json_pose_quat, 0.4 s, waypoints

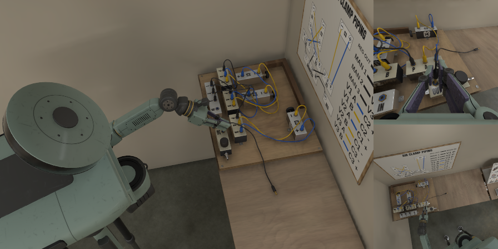R 655 157 109, 68 -48 -55, -56 -83 4, 11. Base. Camera 244 -646 1326, 19 58 -80, 88 -45 -12
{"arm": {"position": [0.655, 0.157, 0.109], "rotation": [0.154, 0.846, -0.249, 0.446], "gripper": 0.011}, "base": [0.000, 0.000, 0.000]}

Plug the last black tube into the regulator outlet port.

{"arm": {"position": [0.652, 0.159, 0.099], "rotation": [0.153, 0.846, -0.249, 0.445], "gripper": 0.000}}
